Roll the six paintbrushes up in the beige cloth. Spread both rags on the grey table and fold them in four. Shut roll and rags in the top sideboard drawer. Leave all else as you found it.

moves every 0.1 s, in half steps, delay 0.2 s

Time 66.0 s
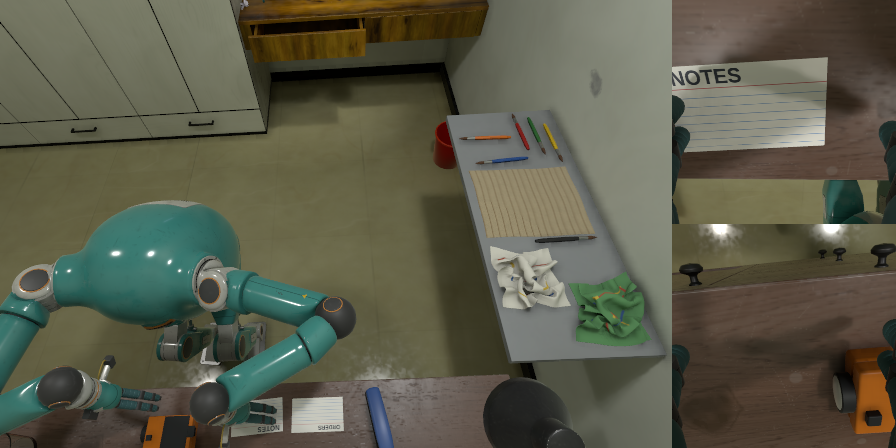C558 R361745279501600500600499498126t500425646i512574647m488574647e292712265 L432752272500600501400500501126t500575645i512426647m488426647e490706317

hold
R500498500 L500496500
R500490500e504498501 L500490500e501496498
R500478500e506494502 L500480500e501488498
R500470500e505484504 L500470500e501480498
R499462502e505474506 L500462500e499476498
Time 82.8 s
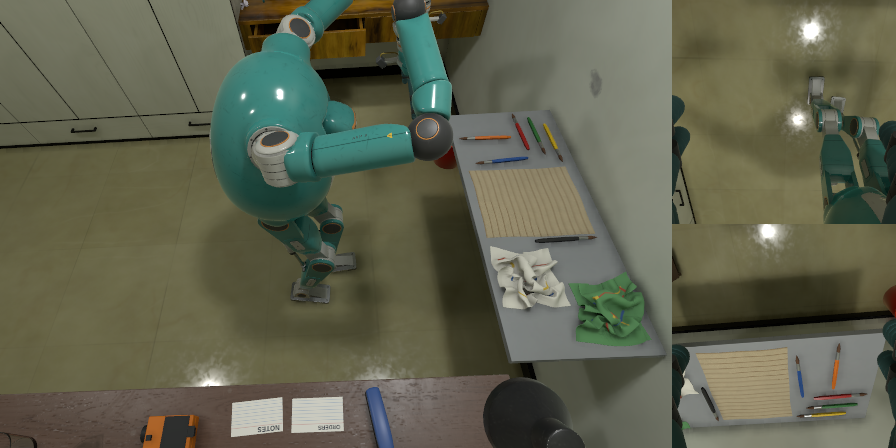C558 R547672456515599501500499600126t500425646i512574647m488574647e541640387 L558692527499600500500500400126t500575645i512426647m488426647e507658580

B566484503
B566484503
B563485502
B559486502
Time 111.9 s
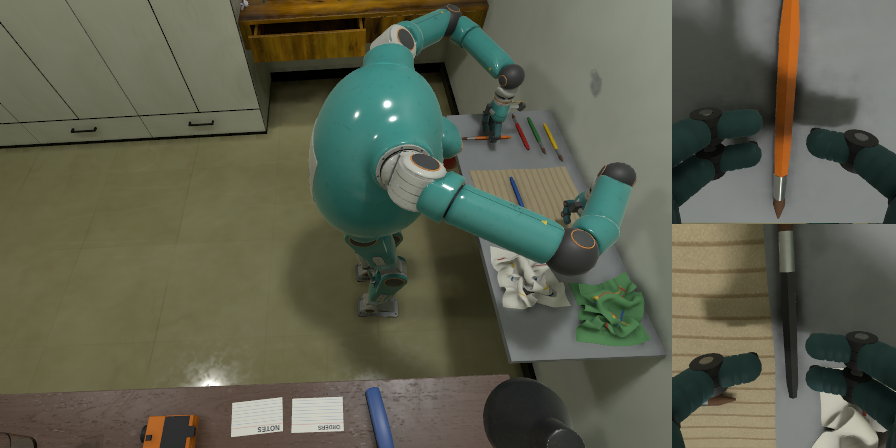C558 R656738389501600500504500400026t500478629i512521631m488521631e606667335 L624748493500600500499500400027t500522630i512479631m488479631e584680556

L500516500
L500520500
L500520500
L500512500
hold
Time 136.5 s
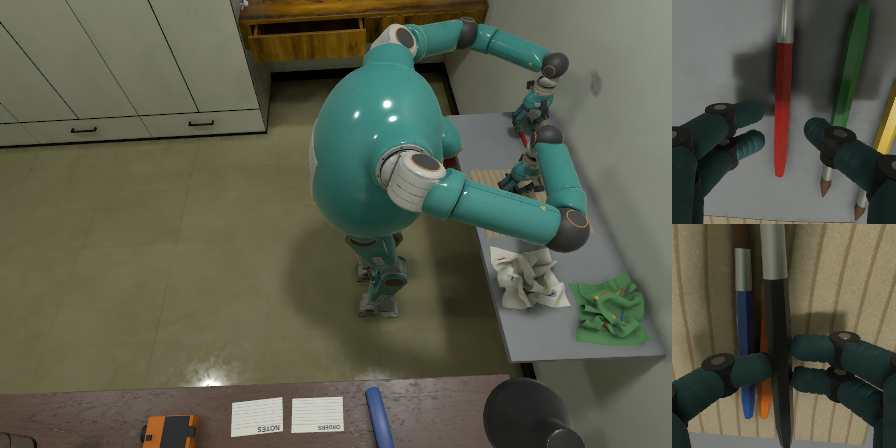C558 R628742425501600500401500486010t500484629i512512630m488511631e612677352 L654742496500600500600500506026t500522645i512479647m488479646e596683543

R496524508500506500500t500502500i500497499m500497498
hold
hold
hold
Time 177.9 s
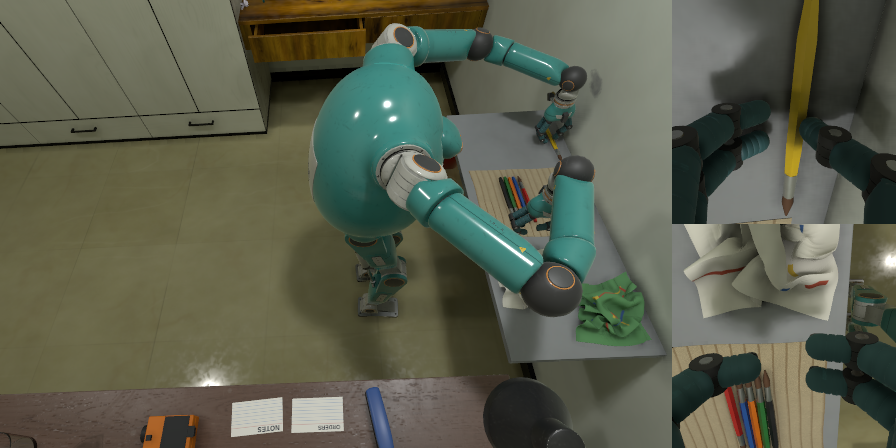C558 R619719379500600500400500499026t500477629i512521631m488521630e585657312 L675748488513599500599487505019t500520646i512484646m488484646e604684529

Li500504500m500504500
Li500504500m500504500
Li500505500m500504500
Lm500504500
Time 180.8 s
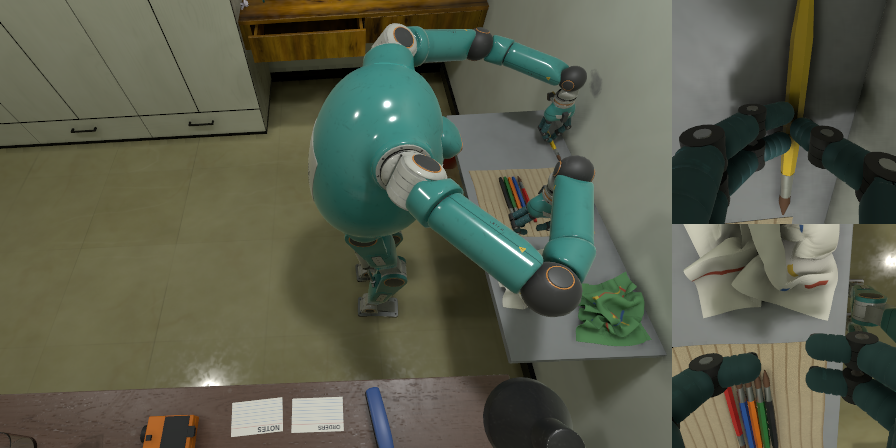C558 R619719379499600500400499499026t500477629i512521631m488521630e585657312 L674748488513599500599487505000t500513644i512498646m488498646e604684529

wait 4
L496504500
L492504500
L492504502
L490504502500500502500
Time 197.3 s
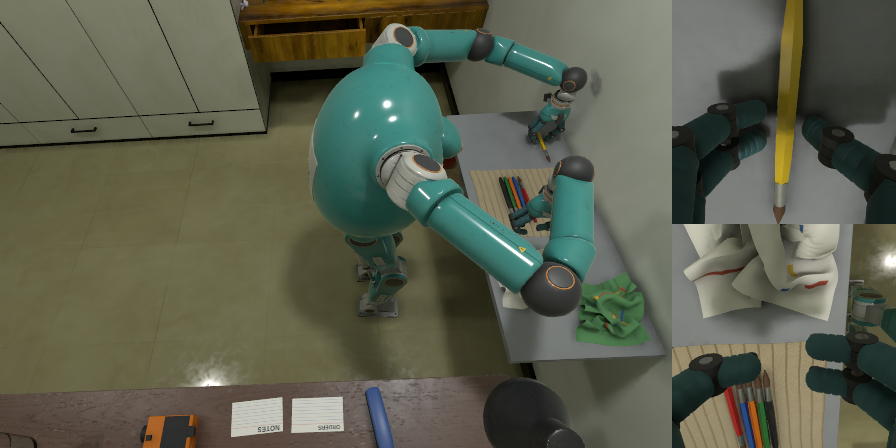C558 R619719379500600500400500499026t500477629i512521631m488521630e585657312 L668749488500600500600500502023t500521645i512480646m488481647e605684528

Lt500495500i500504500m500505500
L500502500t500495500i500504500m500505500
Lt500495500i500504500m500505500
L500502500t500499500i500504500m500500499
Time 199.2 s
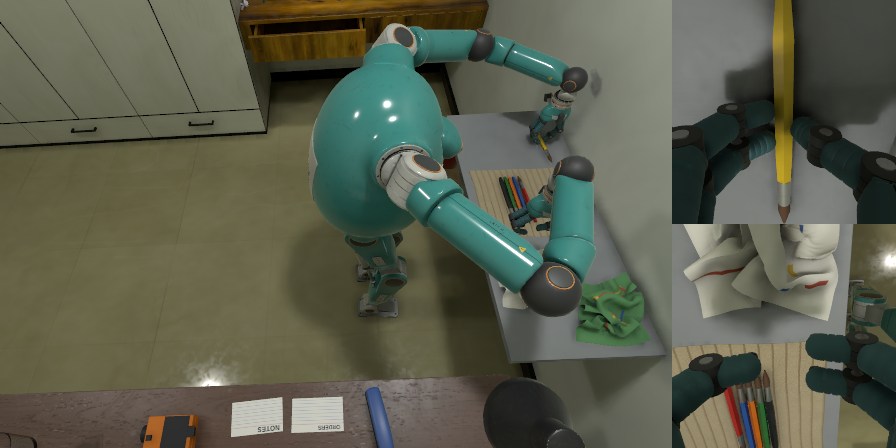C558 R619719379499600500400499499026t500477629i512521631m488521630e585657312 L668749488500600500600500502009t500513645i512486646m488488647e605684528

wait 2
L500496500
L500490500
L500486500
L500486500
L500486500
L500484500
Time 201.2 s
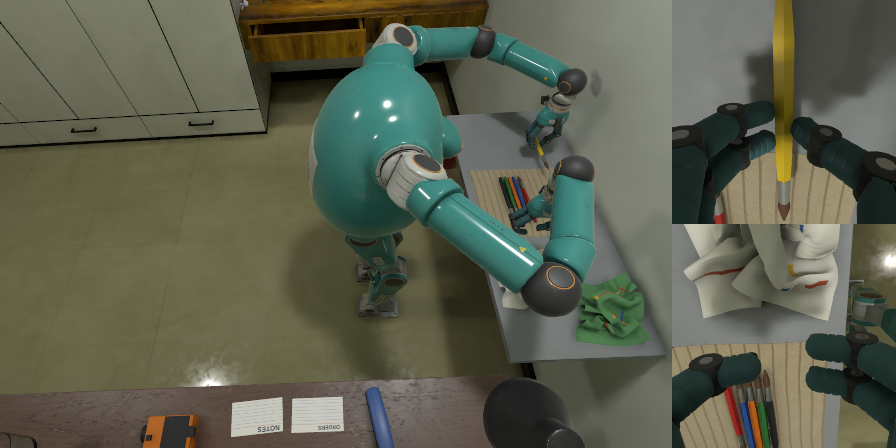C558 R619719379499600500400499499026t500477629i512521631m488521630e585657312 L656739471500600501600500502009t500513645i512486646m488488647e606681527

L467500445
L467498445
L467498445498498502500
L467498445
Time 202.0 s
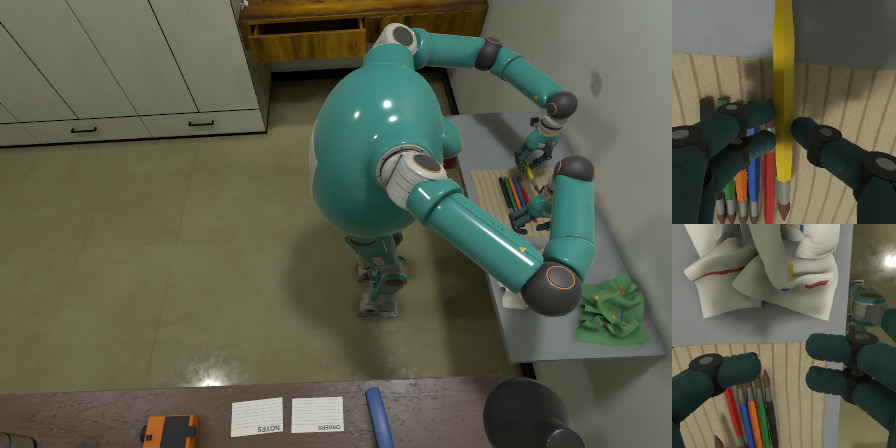C558 R619719379499600500400499499026t500477629i512521631m488521630e585657312 L641738447500600500600500503009t500513645i512486646m488488647e609684515

L471502454
L473504456
L477510462
L482516470
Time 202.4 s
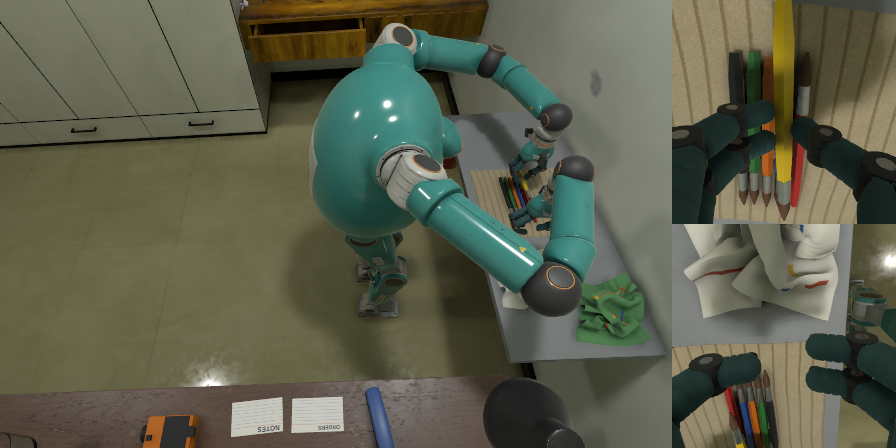C558 R619719379499600500400499499026t500477629i512521631m488521630e585657312 L635738436500600500600500503009t500513645i512486646m488488647e611686507

L488528480500498500500
L492534486
L498522494
L500506498
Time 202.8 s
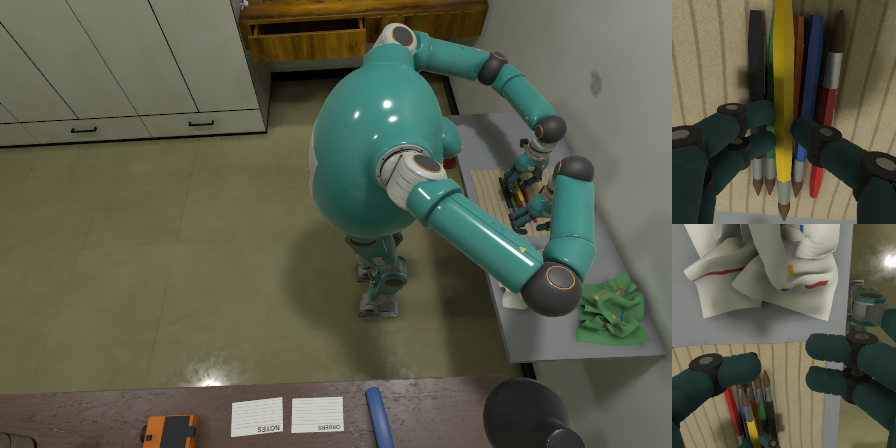C558 R619719379499600500400500499026t500477629i512521631m488521630e585657312 L630742429500600500600500503009t500513645i512486646m488488647e611688502

hold
hold
L500504500
L500506500
L498506500
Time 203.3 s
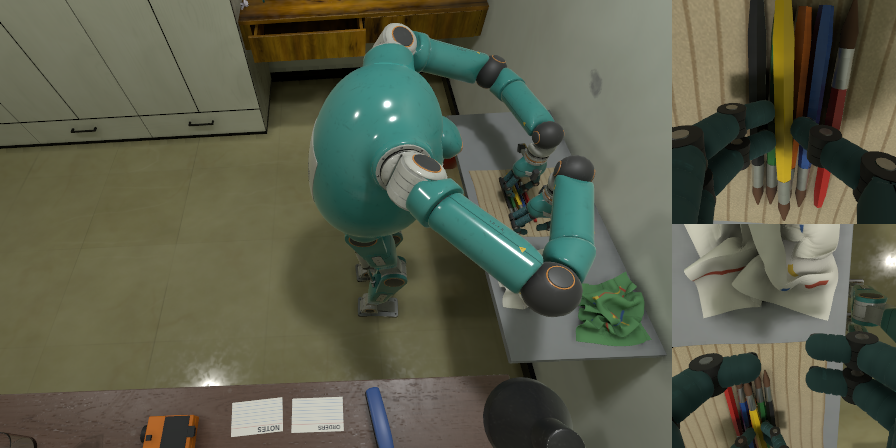C558 R619719379500600500400500499026t500477629i512521631m488521630e585657312 L630745428500600500600500503009t500513645i512486646m488488647e610689501

L498504500
hold
hold
hold
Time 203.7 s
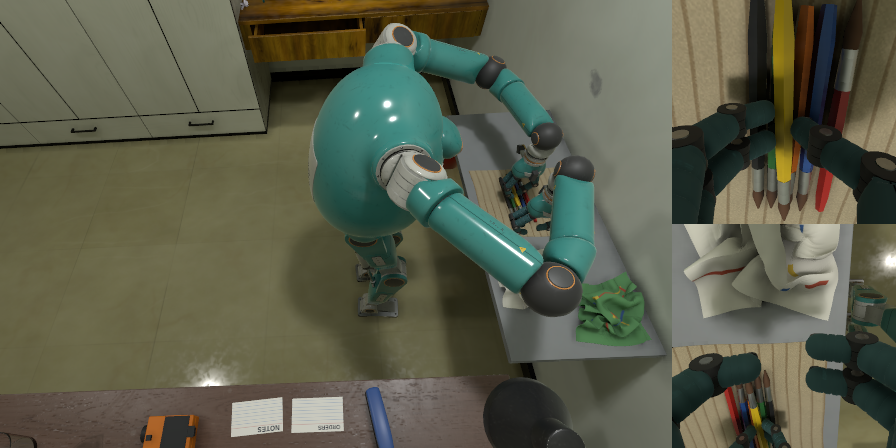C558 R619719379499600500400499499026t500477629i512521631m488521630e585657312 L630746428500600500600500503009t500513645i512486646m488488647e610690501

Lt500497499i500502499m500503499
Lt500499500i500501500m500501500
Lt500502500i500498500m500498500
Lt500503500i500497500m500497500
Lt500504500i500496500m500496500
Lt500508500i500492500m500492500
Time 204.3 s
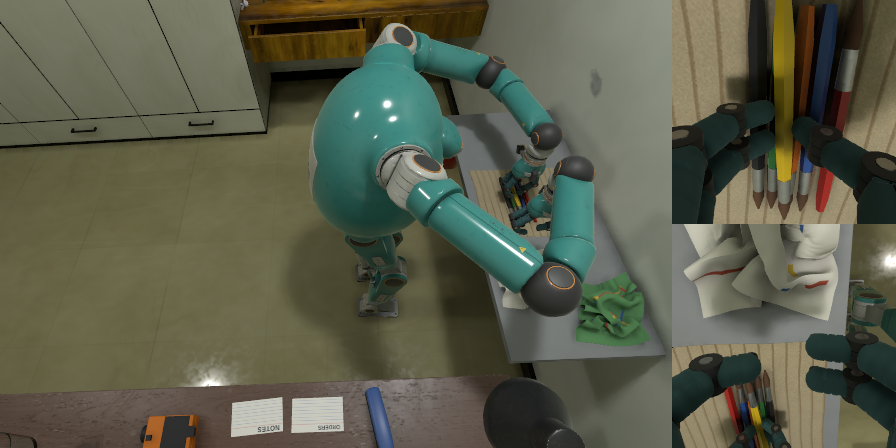C558 R619719379499600500400499499026t500477629i512521631m488521630e585657312 L630746428500600500600500503011t500514646i512485646m488487647e610690501

Lt500511500i500491500m500489500
hold
Lt500506500
L500502500t500504499
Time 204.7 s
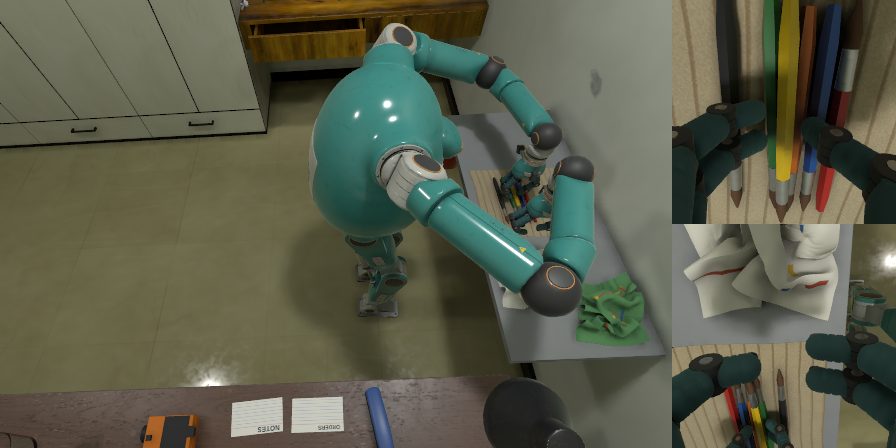C558 R619719379499600500400499499026t500477629i512521631m488521630e585657312 L630746428500600500600500503026t500522646i512478646m488479647e610690501

hold
hold
Lt500499500
hold
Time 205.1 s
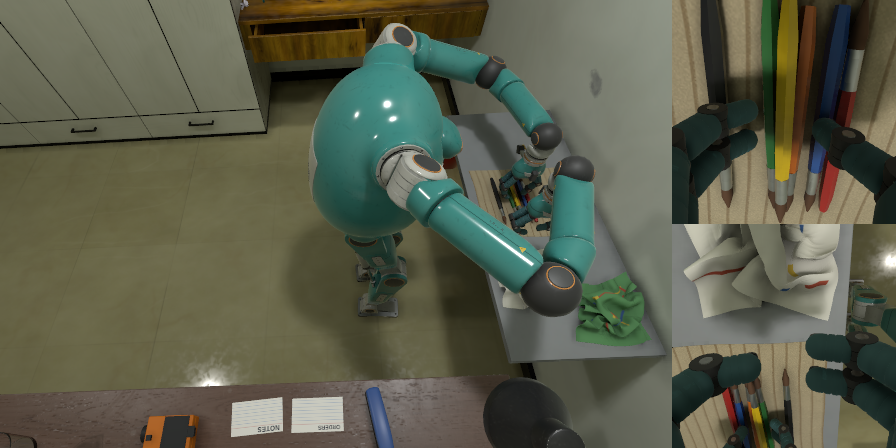C558 R619719379499600500400499499026t500477629i512521631m488521630e585657312 L630746428500600500600500503037t500528645i512475646m488474647e610690501

hold
Lt500499501
Lt500499501
hold
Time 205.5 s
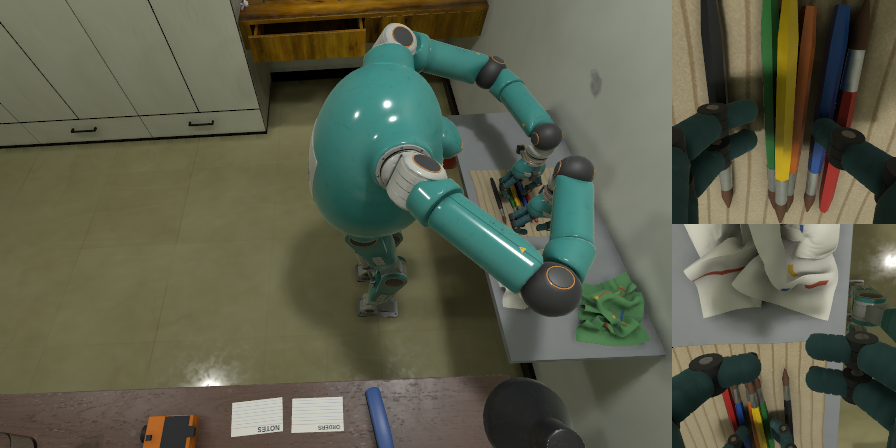C558 R619719379499600500400499499026t500477629i512521631m488521630e585657312 L630746428500600500600500503036t500528645i512474646m488474647e610690501

hold
hold
Rt500498502i500502502m500502502
Rt500489511i500513511m500513511
Rt500471517i500532517m500533517
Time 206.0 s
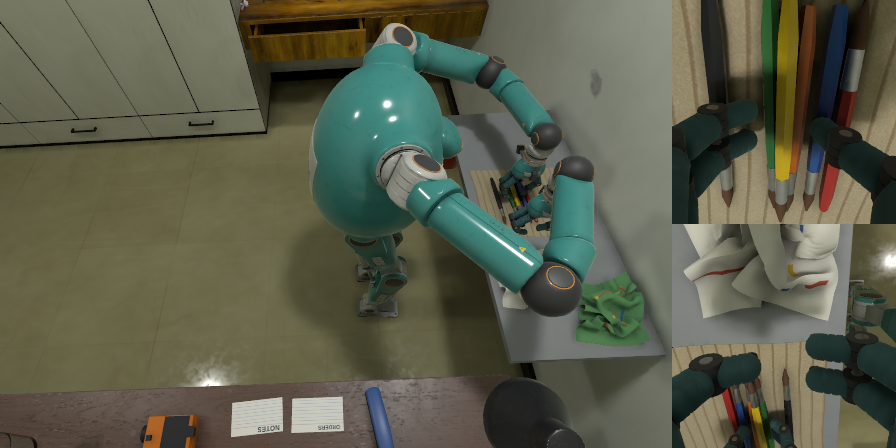C558 R619719379499600500400499499026t500477629i512521631m488521630e585657312 L630746428500600500600500503035t500526646i512474646m488474647e610690501

Rt500458514i500541514m500541514
Rt500462506i500535506m500535506
Rt500476499i500520500
Rt500489498i500512498m500512498
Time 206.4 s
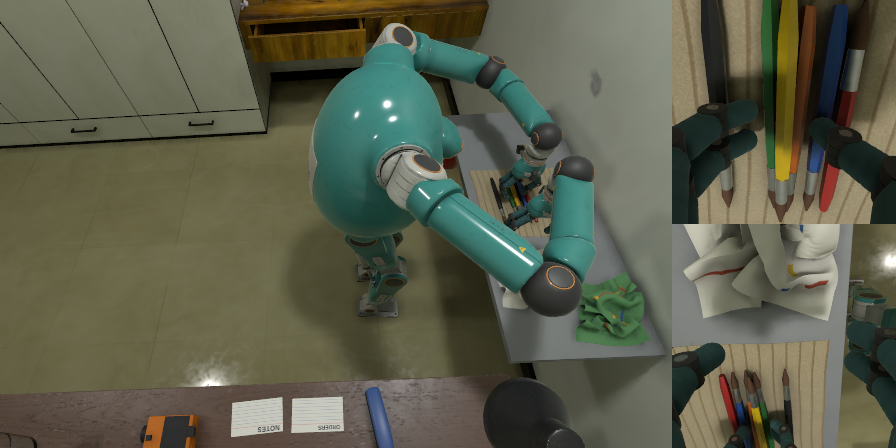C558 R619719379499600500400499499097t500442648i512557649m488557648e585657312 L630746428500600500600500503035t500526646i512474646m488474647e610690501

Lt500501500
hold
hold
hold
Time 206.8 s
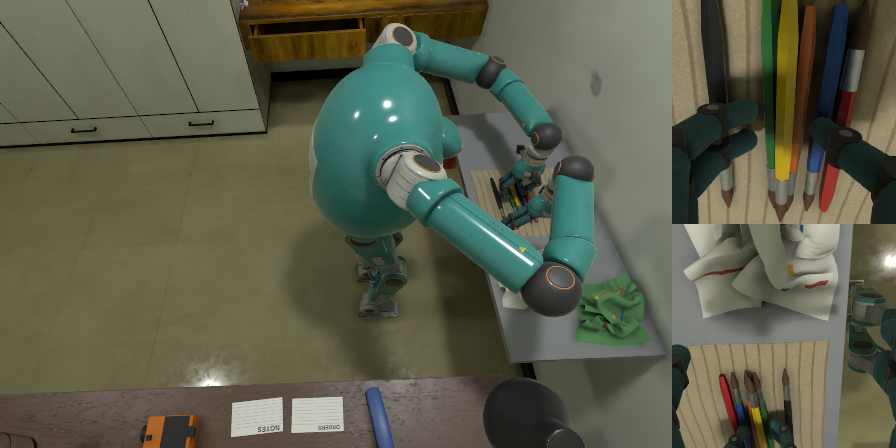C558 R619719379499600500400499499126t500426646i512573647m488573647e585657312 L630746428500600500600500503035t500527646i512474646m488474647e610690501

R498504508t500507500i500494500m500493500 L500494500
R494510514t500512500i500489500m500488500 L500488500
R494514518t500511500i500489500m500488500 L500486500
R494514518t500509499i500490499m500489499 L500484500
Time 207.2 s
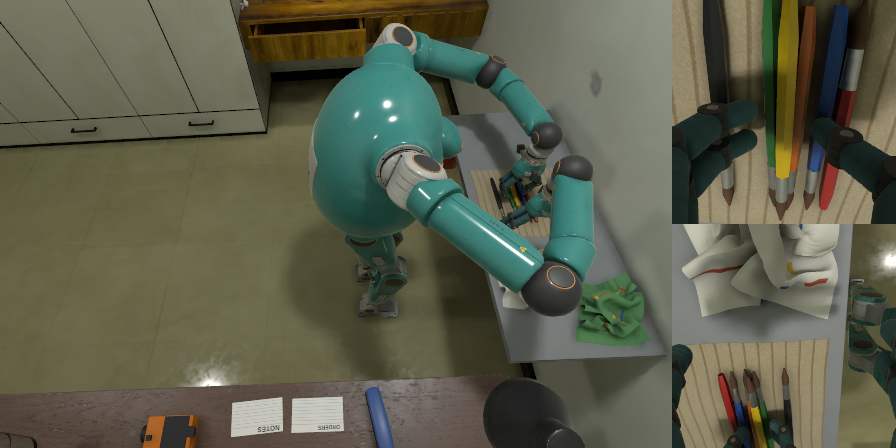C558 R618720380499600500400499499123t500429646i512570647m488569647e586657312 L630745428500600500600500503036t500527646i512474646m488474647e610690501

R492514518t500507500i500490500m500489500 L500484500
R492514518t500505500i500489500m500488500 L498484502
R494516518t500506500i500488500m500488500 L496486506
R494514518t500507500i500489500m500488500 L494488508500502500500
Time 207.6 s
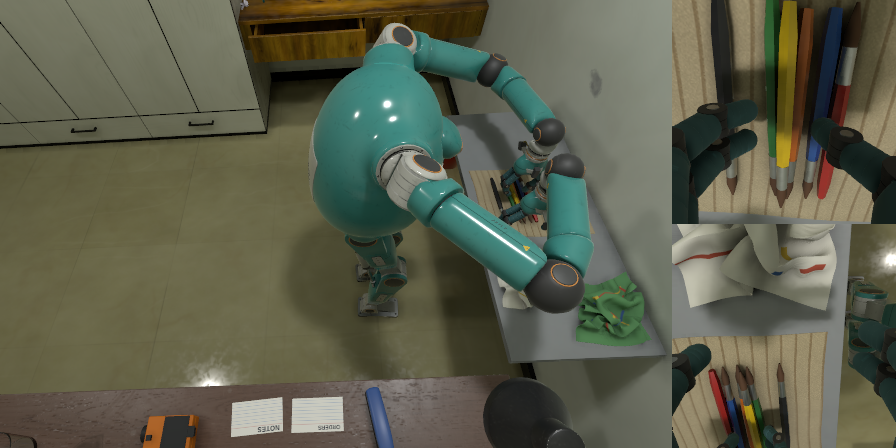C558 R617723384500600500400500499096t500441646i512556647m488554647e588660314 L630742428500600500600500504036t500527646i512474646m488474647e611688501

R494514518t500508500i500489500m500488500 L492488510e498504508
R494514518500498498500t500508500i500488500m500488500 L490490510
R492514518t500508500i500488500m500488500 L488494512
R494514516500500500500t500509500i500488500m500488500 L486494514
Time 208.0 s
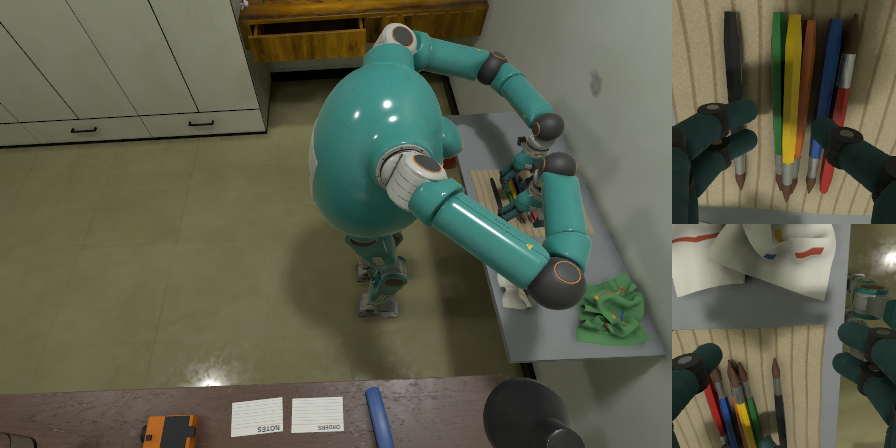C558 R616726388500600500400500499074t500450646i512542647m488540647e591662317 L628739430500600500600500503036t500527646i512474646m488474647e611687503

R494514514t500509500i500489500m500495500 L484494518
R496512514t500510500i500494500m500495500 L484496520
R496510514t500512500i500496500m500497500 L482500520
R496510514t500508500m500499500 L480500522
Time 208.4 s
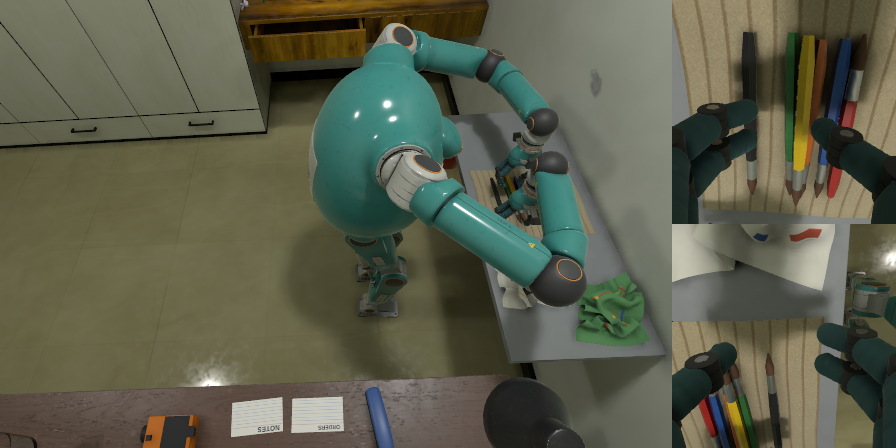C558 R614729391500600500400500498051t500460646i512529647m488529647e593665319 L625738434500600500600500503036t500527646i512474646m488474647e610688506

R496512514t500503499i500496499m500496499 L478500524
R496512514t500504500i500499500m500499500 L478502524502502500500
R496510512t500504499i500498499m500498499 L480502524
R496510512t500507498i500496499m500497499 L480502524
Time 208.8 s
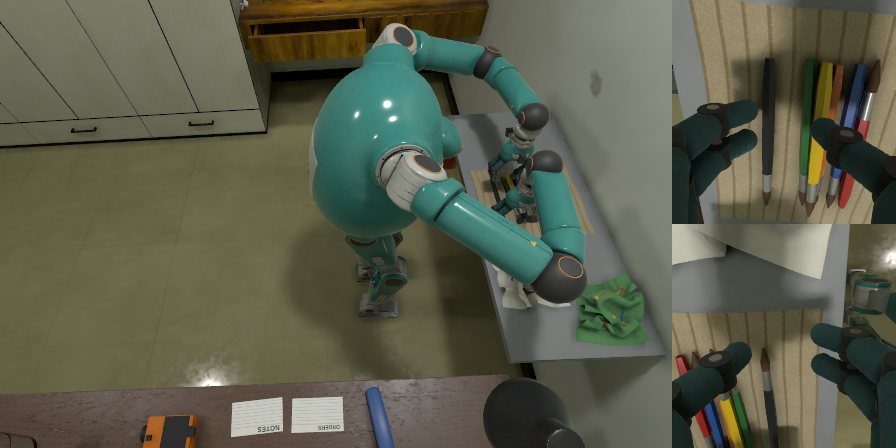C558 R613732394500600500400500498039t500469646i512525647m488526646e596667321 L620737438500600500600500503036t500527646i512474646m488474647e609689512

R496512512t500502500i500501500m500501500 L480502522e494496524
R496512512 L480504520500500502500e498490524
R496512510m500502501 L482504518e498486522
R494512510 L484506518e498490520
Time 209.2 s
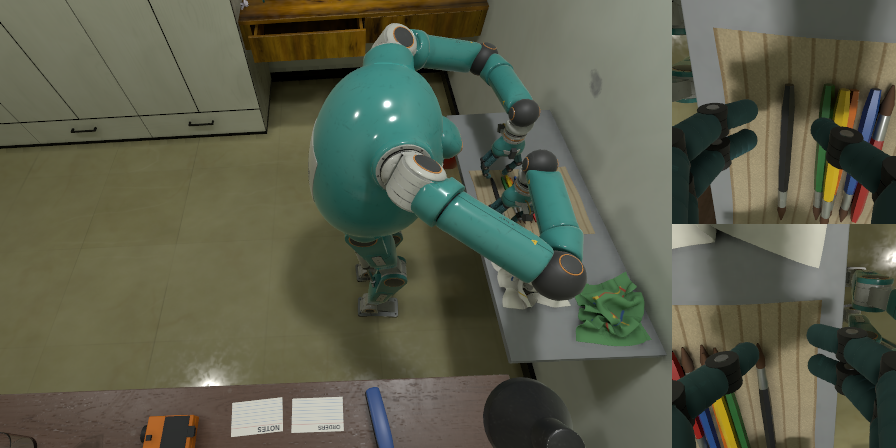C558 R612734397500600500400500498033t500474645i512524646m488524646e597669323 L616738443500600500600500502036t500527646i512474646m488474647e607689517

R496510510 L484502516e496492518
R496512510 L484504518
R498512508 L486506516500502500500
R496514506 L488510512
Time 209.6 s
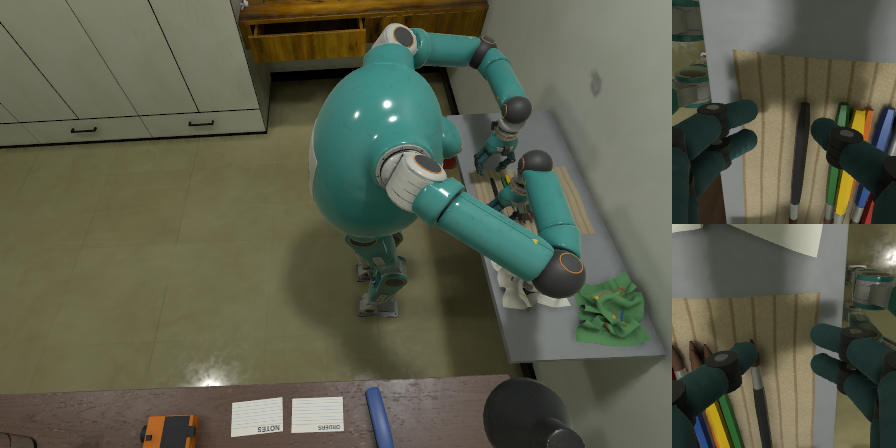C558 R611737399500600500400500498035t500473646i512526646m488526647e599672325 L612739447500600500600500502036t500527646i512474646m488474647e607687521

R494518504 L490514506
R496518502 L494516502
R498512500 L496512500
hold
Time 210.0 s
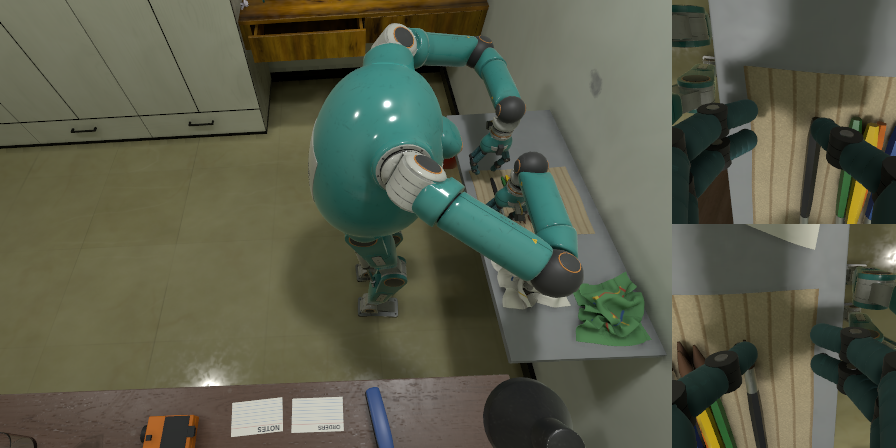C558 R610740400500600500400500498035t500473646i512526646m488526647e599674327 L610741449500600500600500501036t500527646i512474646m488474647e605688524

hold
hold
R502506494 L500506504
R502514488 L500514508500498500500
R504518486 L500518510
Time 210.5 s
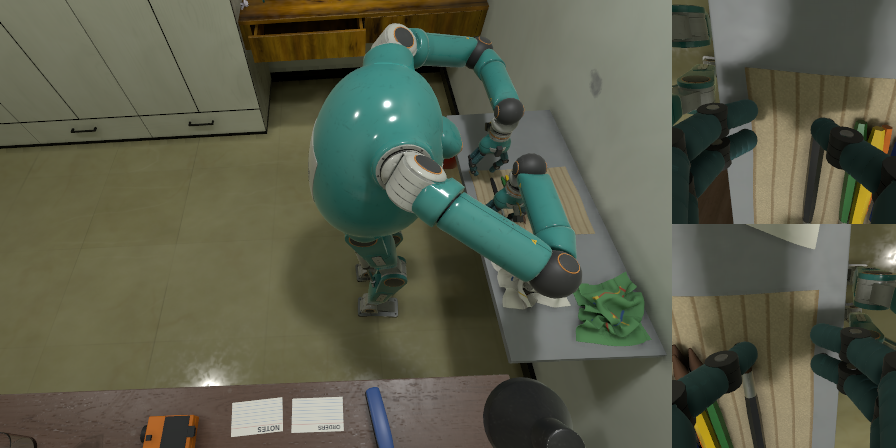C558 R610741400500600500400500498035t500473646i512526646m488526647e599675327 L609742449500600500600500501036t500527646i512474646m488474647e605689524

R504520488 L500520508
R502520492 L500522504
R500518496 L500520502
R500510500 L500510500
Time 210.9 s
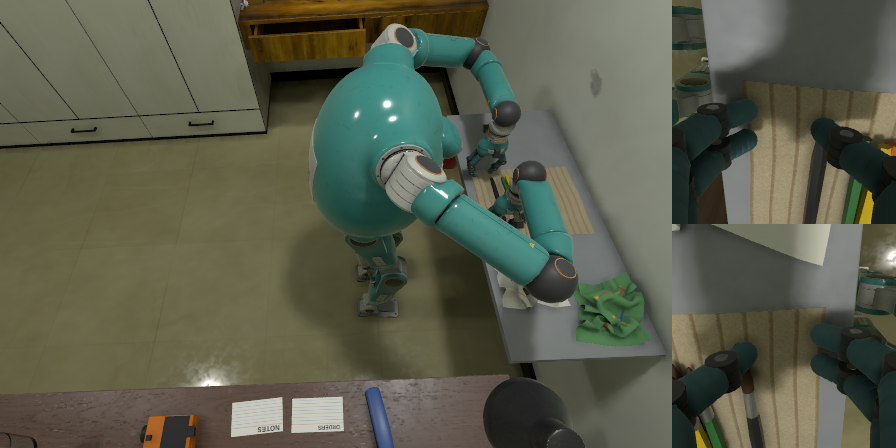C558 R611745397500600500400500498035t500473646i512526646m488526647e597676325 L609747451500600500600500502036t500527646i512474646m488474647e603690526

hold
L500500500
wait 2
R502502500 L500502500
R502504500 L500504500
R500506500 L500506500
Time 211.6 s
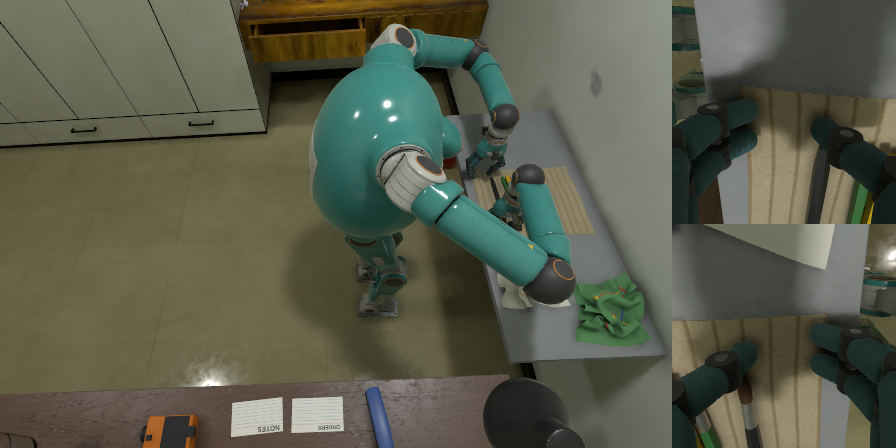C558 R611747397500600500400500498035t500473646i512526646m488526647e597678325 L609749451500600500600500502036t500527646i512474646m488474647e603692526

L500506500
R500504500 L500506500
R500506500
Lm500501500
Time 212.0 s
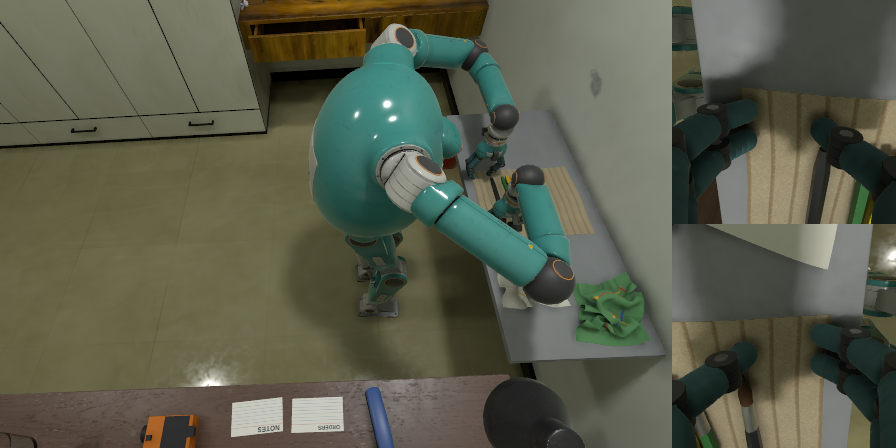C558 R611748397500600500400500498035t500473646i512526646m488526647e597678325 L609749451500600500600500502036t500527646i512474646m488474647e602692526

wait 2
Rt500505500i500496500m500495500 Lt500495500i500504500m500505500
R500504500
Rt500505500i500496500 L500504500t500495500i500504500m500505500
Rt500505500i500496500m500496500 Lt500495500i500504500m500505500
R498502498t500506499i500496500m500496500 L498504502t500495500i500504500m500505500
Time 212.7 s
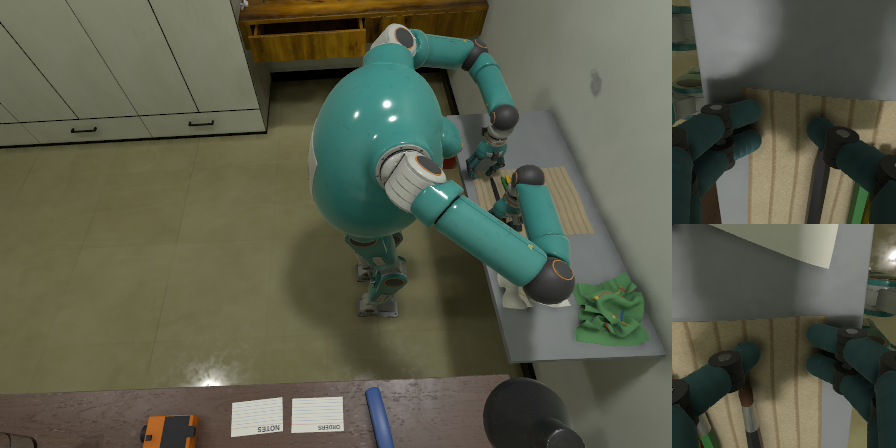C558 R611748397500600500400500498029t500476646i512523646m488522646e597678325 L609749451500600500600500502029t500524645i512477646m488478647e602692526

Ri500496500m500496500 Lt500495500i500504500m500505500
R498504500t500505500i500496500m500496500 Lt500495500i500504500m500505500
Rt500504500i500496500m500496500 Lt500495500i500504500m500505500
Rt500504500i500496500m500496500 Lt500495500i500504500m500505500
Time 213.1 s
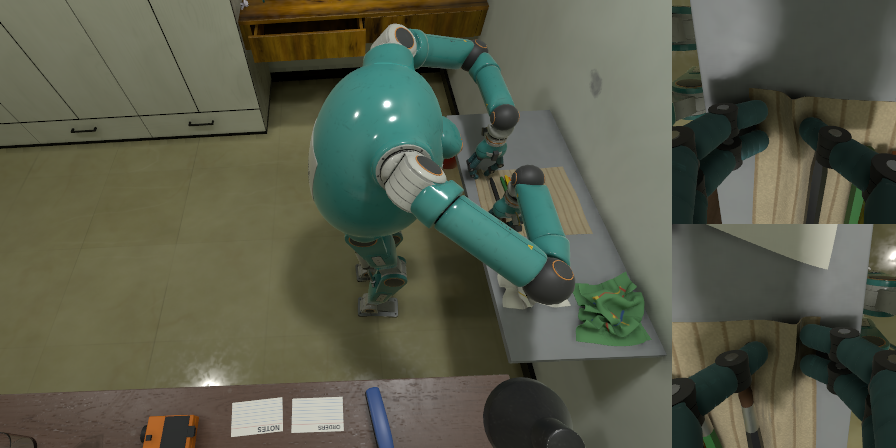C558 R611748397500600500400500498020t500481645i512518646m488518646e597678325 L609749451500600500600500502019t500519645i512482646m488483647e602692526

Rt500505500i500496500m500496500 Lt500495500i500504500m500505500
Rt500505500i500496500m500496500 Lt500496500i500504500m500505500
Rt500505500i500496500m500496500 L498506500t500496500i500504500m500505500
R498506498t500505500i500496501m500496501 Lt500496500i500504500m500505500
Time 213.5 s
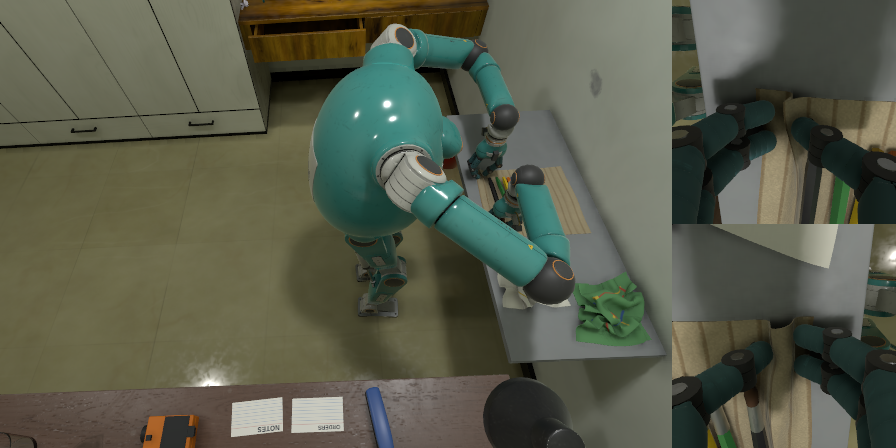C558 R611748397500600500400500498012t500484645i512514646m488514646e597678325 L609749451500600500600500502009t500513645i512486646m488488647e602692526

Rt500505500i500496501m500496501 Lt500496500i500504500m500505500
R498506498t500506500i500495500m500495500 Lt500495500i500504500m500505500
Rt500507499i500494499m500494499 Lt500501500i500504500m500506500
R498506498t500508498i500494499m500493499 L500506502t500501500i500504501m500506500
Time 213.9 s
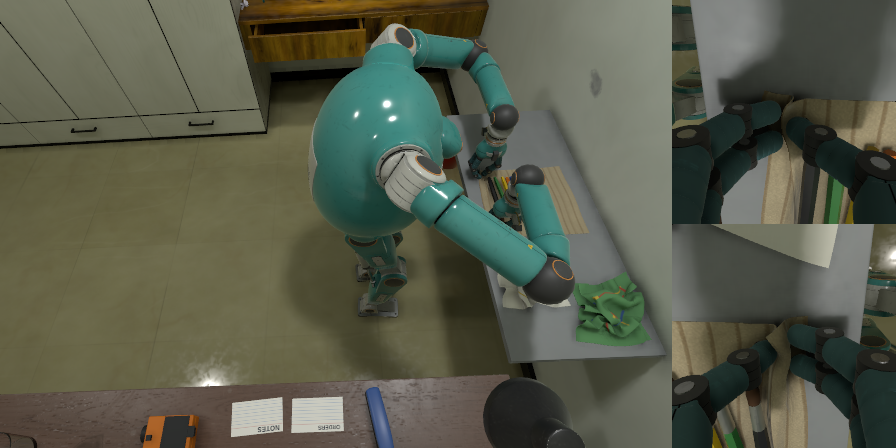C558 R611748397501600500400501498006t500487647i512510647m488511647e597678325 L609749451500600500600500502001t500510646i512490646m488493647e602692526

R498504498t500503499i500494500m500498500 Li500505500m500506499
Rt500501499i500495500m500500499 L500504502i500505500m500501499
R500504498t500502499i500497500m500499500 Li500506499
Rt500510496i500495497m500492497 Lt500495498i500503498m500505498
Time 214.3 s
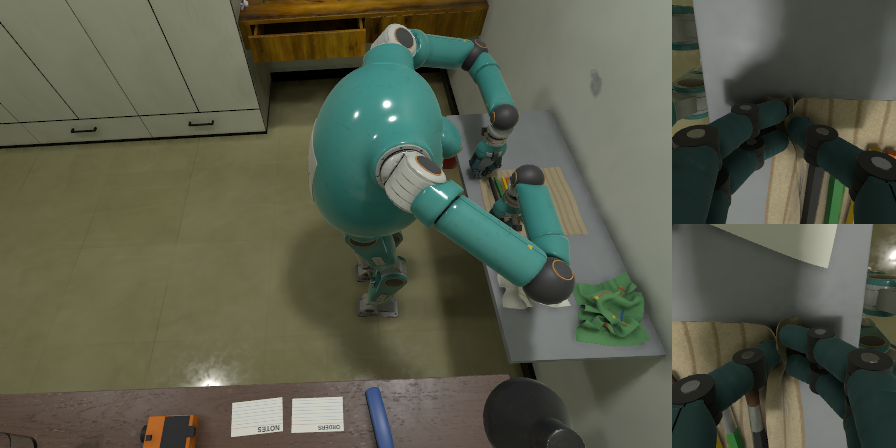C558 R611748397500600500400500498000t500490646i512505647m488507647e597678325 L609749451500600500600500502000t500511646i512494647m488496647e602692526

Rt500518492i500489494m500486495 Lt500487494i500508495m500511495
Rt500523487i500485491m500483491 Lt500480490i500513493m500517492
Rm500484492 Lt500478488i500515492m500518491
R498506498 L500506502t500479489
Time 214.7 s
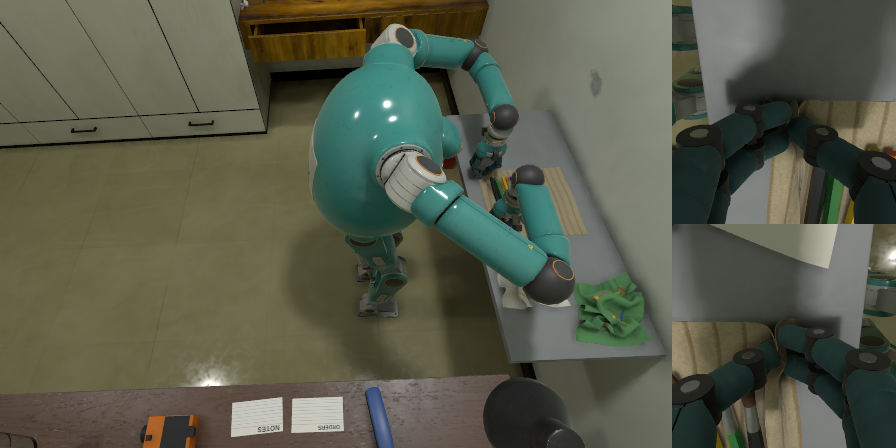C558 R611748397500600500400500498000t500491646i512504647m488506646e597678325 L609749451500600500600500502000t500510645i512497645m488497647e602692526

Rt500522488 Li500512494
hold
hold
hold
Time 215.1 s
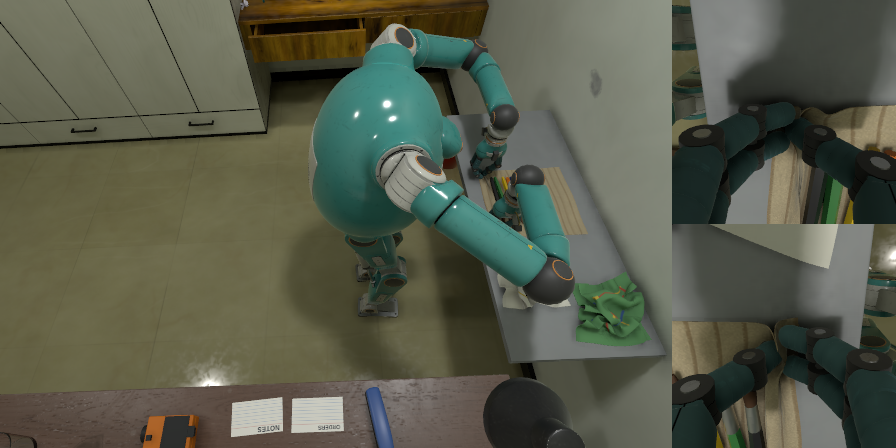C558 R611748397500600500400500498000t500491645i512505646m488505646e597678325 L609749451500600500600500502000t500510645i512499645m488497647e602692526

hold
hold
hold
hold
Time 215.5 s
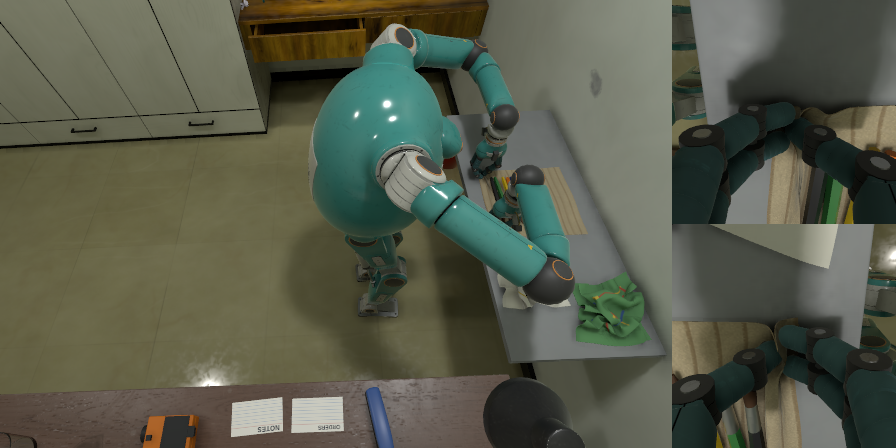C558 R611748397500600500400500498000t500491645i512505646m488505646e597678325 L609749451500600500600500502000t500510645i512499645m488497647e602692526

hold
hold
hold
hold
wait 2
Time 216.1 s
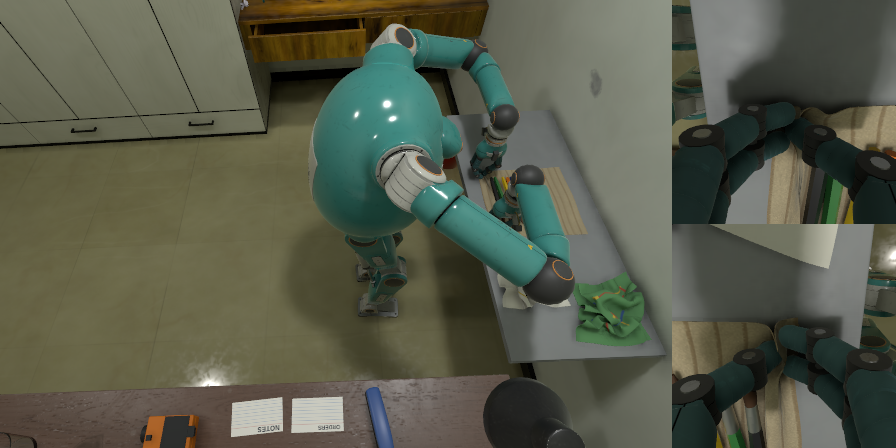C558 R611748397500600500400500498000t500491645i512505646m488505646e597678325 L609749451500600500600500502000t500510645i512499645m488497647e602692526

hold
hold
hold
hold
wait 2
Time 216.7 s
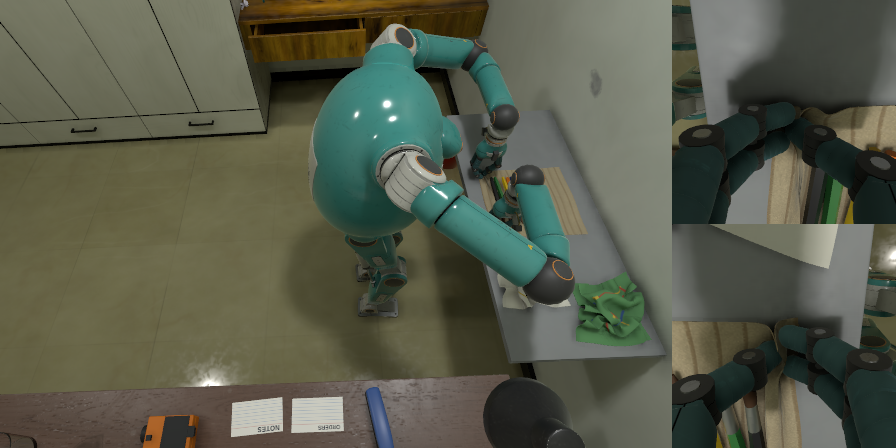C558 R611748397500600500400500498000t500491645i512505646m488505646e597678325 L609749451500600500600500502000t500510645i512499645m488497647e602692526

hold
hold
R500498498 L500500502
R500492498 L500494502
R504488500 L502490502
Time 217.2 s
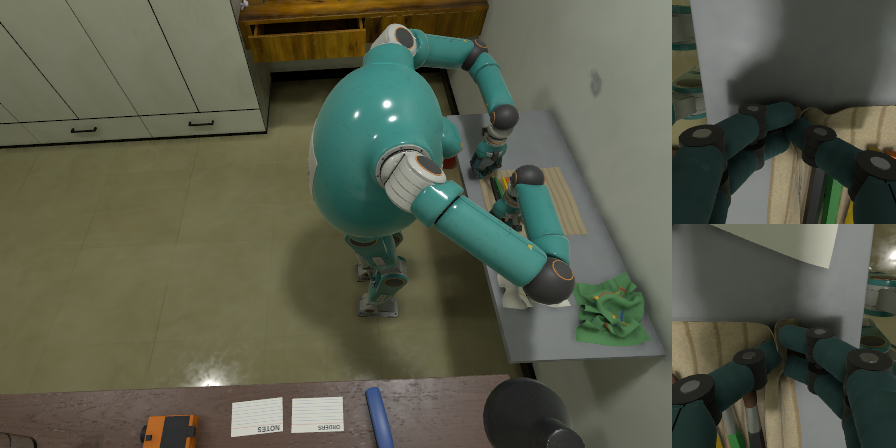C558 R611748397500600500400500498000t500491645i512505646m488505646e597678325 L609749451500600500600500502000t500510645i512499645m488497647e602692526

R504486500 L502486500t500480489
R502486500 L502486500
R502486500 L502486500
R502488500 L502488500
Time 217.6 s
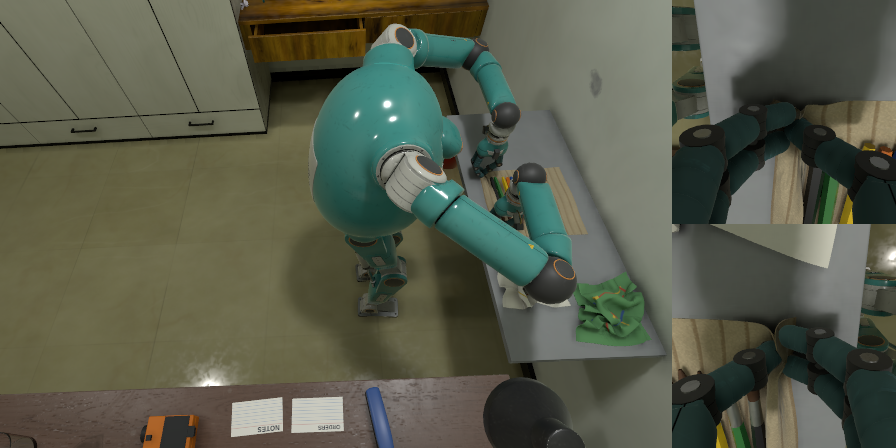C558 R612746397500600500400500498000t500491645i512505646m488505646e597677325 L610747451500600500600500502000t500509645i512499645m488497647e603691526

R502490500 L502490500
R500494500 L502494502
hold
R500500500 L500500500
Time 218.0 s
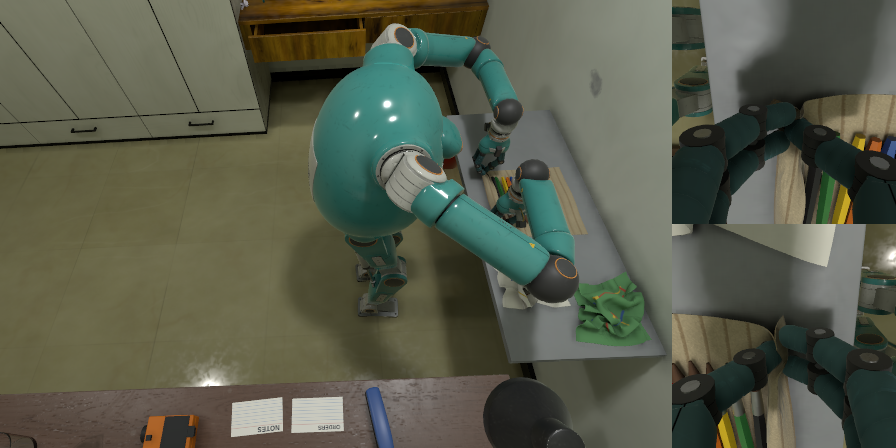C558 R612743397500600500400500498000t500491645i512505646m488505646e597675325 L610744451500600500600500502000t500509645i512499645m488497647e604690526

hold
hold
R504498500 L504498500
R508494500 L508494500
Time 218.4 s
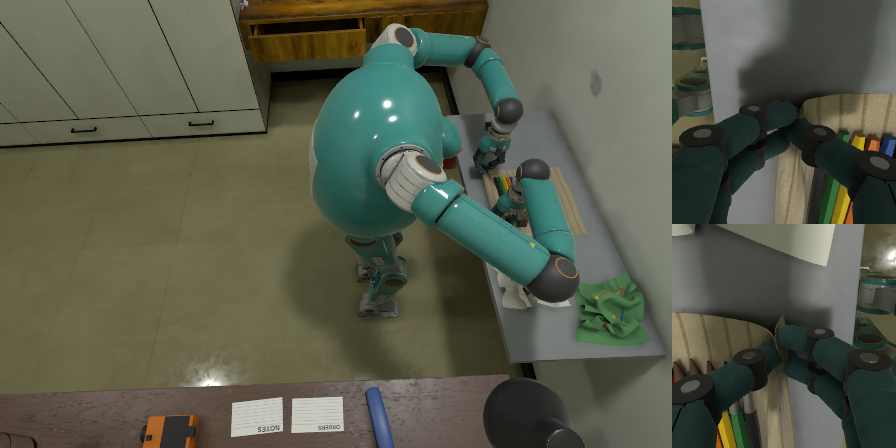C558 R612742397500600500400500498000t500491645i512505646m488505646e597675325 L610744451500600500600500502000t500509645i512499645m488497647e604689526

R510492500 L508492500
R512492500 L510494500
R512494500 L510494500
R512494500 L510492500500500498500
